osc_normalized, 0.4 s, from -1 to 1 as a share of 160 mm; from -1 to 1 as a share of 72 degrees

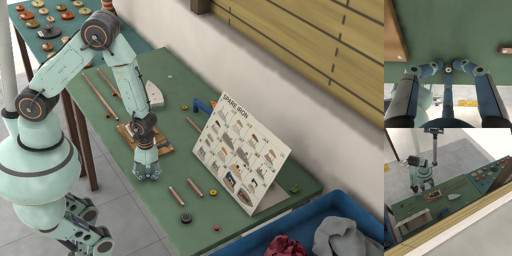R 260 -244 18, 0 0 -100, -47 -88 0, 25, tips 0 -20 147, 17 10 147, -17 10 147. Base. Camera -221 -1389 1246, 39 67 -63, 86 -51 0

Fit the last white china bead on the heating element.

[0.000, 0.000, 0.000, 0.000, 0.000, 0.000, 0.89, 0.000, 0.041, 0.000, -0.037, -0.022, 0.001, 0.036, -0.022, 0.001, 0.000, 0.000, 0.000]
